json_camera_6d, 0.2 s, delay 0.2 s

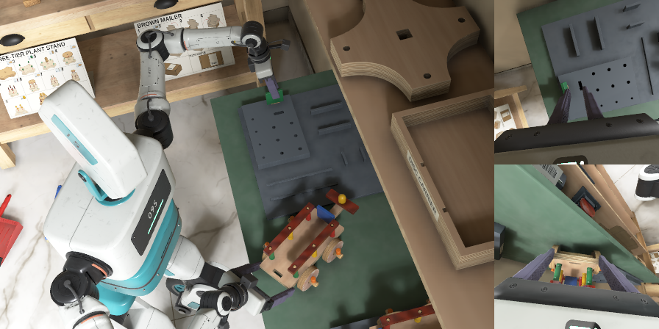R 71 315 1647, 57 -7 82, -73 -50 46, 110. L 89 -240 1942, 29 53 80, 9 81 -57, 30. Base. Camera 1587, -12 -57 -81
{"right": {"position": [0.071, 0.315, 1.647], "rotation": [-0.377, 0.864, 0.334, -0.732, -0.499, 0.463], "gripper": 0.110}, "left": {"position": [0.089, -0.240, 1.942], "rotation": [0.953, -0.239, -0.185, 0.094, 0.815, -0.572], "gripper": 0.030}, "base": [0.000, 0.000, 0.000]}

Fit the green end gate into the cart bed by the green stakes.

{"right": {"position": [0.071, 0.315, 1.646], "rotation": [-0.376, 0.864, 0.336, -0.732, -0.499, 0.463], "gripper": 0.100}, "left": {"position": [0.089, -0.263, 1.973], "rotation": [0.939, -0.322, -0.122, 0.197, 0.792, -0.578], "gripper": 0.031}, "base": [0.000, 0.000, 0.000]}
